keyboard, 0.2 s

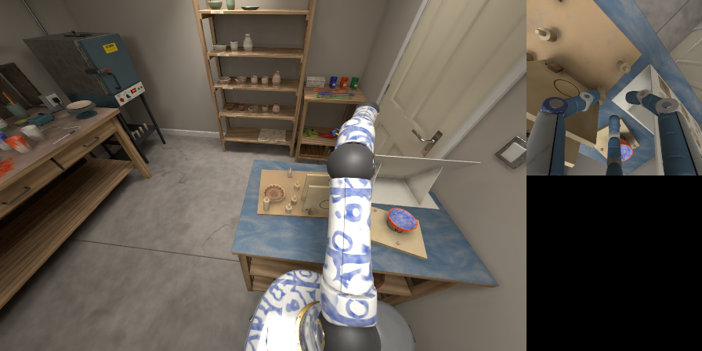R 364 524 597, 6 99 11, 99 -7 14, 41, tips 0 -32 146, 24 14 146, -24 14 146. Base. Camera 720, 0 71 70, 100 0 0

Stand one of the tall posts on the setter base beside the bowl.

> d2 f34 w31 e6 z5 thumb 0 0 1 index 5 2 2 middle -5 2 2
